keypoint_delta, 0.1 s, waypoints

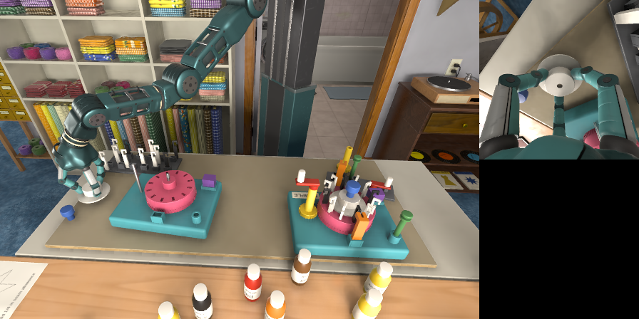R -425 510 552, 0 100 0, 96 0 28, 43, tips 0 -28 152, 26 15 152, -26 15 152. Base. Camera 559, 0 59 80, 100 0 0

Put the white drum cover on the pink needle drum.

R501481499514499505488499496t500510496i487493495m513493495 B500500500
